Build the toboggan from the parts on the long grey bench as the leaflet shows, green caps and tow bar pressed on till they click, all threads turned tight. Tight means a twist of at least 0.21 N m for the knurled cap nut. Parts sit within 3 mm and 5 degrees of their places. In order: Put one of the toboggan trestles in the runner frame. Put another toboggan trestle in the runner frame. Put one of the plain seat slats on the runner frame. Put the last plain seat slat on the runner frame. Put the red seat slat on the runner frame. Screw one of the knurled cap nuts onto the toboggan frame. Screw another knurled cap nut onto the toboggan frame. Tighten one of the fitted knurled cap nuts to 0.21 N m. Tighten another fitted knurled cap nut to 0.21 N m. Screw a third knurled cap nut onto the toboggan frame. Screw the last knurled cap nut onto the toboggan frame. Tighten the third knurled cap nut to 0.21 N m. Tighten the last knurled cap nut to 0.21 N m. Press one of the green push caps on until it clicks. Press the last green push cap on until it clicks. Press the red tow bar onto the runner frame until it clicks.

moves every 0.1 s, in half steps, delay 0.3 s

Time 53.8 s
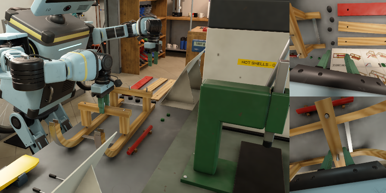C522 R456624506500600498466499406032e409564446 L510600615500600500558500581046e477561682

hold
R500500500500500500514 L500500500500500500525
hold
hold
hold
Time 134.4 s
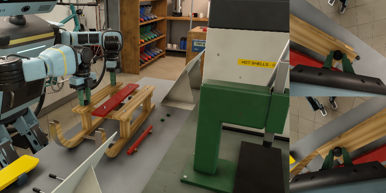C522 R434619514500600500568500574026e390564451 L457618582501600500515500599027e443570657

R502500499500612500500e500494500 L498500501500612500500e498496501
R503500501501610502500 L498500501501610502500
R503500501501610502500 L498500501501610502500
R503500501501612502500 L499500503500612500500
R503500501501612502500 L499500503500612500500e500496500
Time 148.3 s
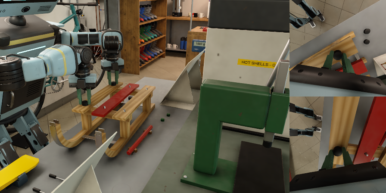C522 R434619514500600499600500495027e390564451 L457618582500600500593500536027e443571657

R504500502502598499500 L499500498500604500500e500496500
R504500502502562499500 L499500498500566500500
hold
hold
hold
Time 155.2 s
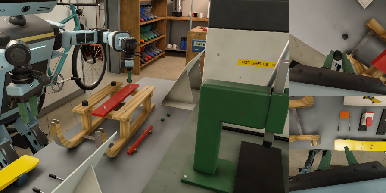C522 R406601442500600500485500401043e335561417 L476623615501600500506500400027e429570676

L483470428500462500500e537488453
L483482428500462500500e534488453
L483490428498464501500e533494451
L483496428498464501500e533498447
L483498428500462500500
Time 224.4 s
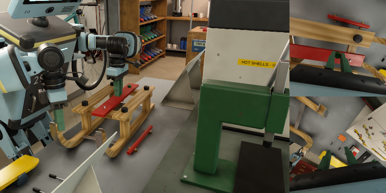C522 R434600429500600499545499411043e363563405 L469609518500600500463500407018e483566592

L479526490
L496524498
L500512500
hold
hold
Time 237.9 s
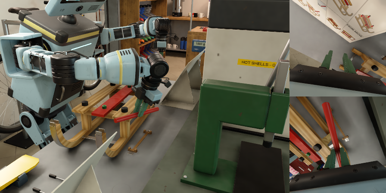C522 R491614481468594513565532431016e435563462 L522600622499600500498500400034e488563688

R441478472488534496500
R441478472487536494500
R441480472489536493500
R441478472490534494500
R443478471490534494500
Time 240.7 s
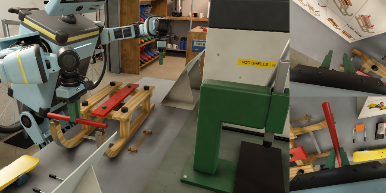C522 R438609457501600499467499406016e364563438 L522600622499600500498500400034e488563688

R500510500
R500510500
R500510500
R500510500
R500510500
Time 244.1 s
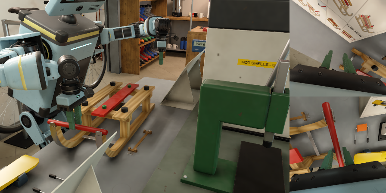C522 R438616457501600499468499405032e363564438 L522600622499600500498500400034e488563688

R502444499
R503418498
R508406498
R516412495
R523430491
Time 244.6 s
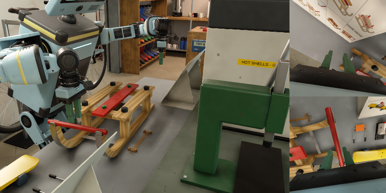C522 R438607457501600499468499405032e364563438 L522600622499600500498500400034e488563688

R524454490501500502500
R521476492
R511490496
hold
R500500500
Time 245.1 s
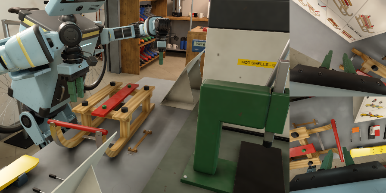C522 R443588455500600500468500405032e371558437 L522600622499600500498500400034e488563688

hold
hold
hold
hold
hold
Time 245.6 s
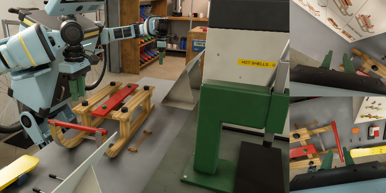C522 R444587455500600499468500405032e373557437 L522600622499600500498500400034e488563688

hold
hold
hold
hold
hold
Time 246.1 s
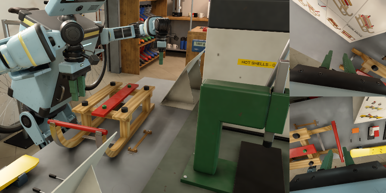C522 R444588455500600499468500405032e373557437 L522600622499600500498500400034e488563688

done
